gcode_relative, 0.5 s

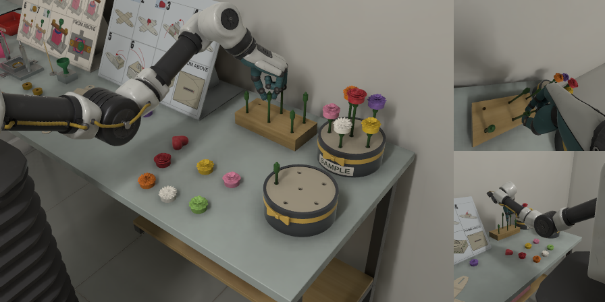R 673 -326 113, 0 0 -100, 64 -77 0, 1, tips 15 35 124, 16 58 126, 6 44 71, -10 40 62, -21 39 56. Base. Camera -171 -877 725, 61 50 -61, 60 -80 -5

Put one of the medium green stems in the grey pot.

G91 G1 X-14.0 Y-16.5 Z55.2 A0.0 B0.0 C0.0 S0.0
M100 (middle) 0.1 0.3 -4.1
M100 (ring) 0.0 0.4 -1.5
M100 (little) 0.3 1.2 -2.2
